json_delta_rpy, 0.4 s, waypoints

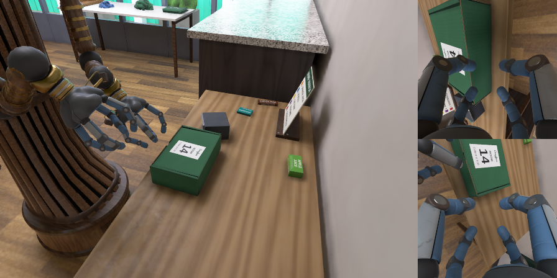R 620 -265 1020, 60 21 -78, 46 -88 12, 69, tips 0 -45 179, 45 0 179, 0 44 179, -45 0 179. L 621 -84 892, 67 -6 -74, -58 -66 -47, 67, tips 0 44 179, 42 0 179, 1 -43 178, -42 0 178. Base. Camera 1023 -760 1465, -20 77 -60, 96 28 3

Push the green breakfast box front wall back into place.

{"right": {"position": {"x": 0.3, "y": 0.3, "z": -0.6}, "rotation": {"roll": -0.1, "pitch": 0.0, "yaw": 0.0}, "thumb": {"thumb_x": 0.0, "thumb_y": 0.0, "thumb_z": 0.1}, "index": {"index_x": 0.5, "index_y": 0.0, "index_z": 0.0}, "middle": {"middle_x": -0.4, "middle_y": 0.5, "middle_z": -0.1}, "ring": {"ring_x": -0.1, "ring_y": -0.1, "ring_z": -0.1}}, "left": {"position": {"x": -5.4, "y": 58.9, "z": 54.7}, "rotation": {"roll": 0.3, "pitch": -0.1, "yaw": 0.3}, "grip": 0.36, "thumb": {"thumb_x": 0.0, "thumb_y": 1.0, "thumb_z": 0.0}, "index": {"index_x": 1.8, "index_y": 0.1, "index_z": 0.0}, "middle": {"middle_x": -0.2, "middle_y": -1.7, "middle_z": -0.1}, "ring": {"ring_x": -1.8, "ring_y": 0.0, "ring_z": 0.0}}}
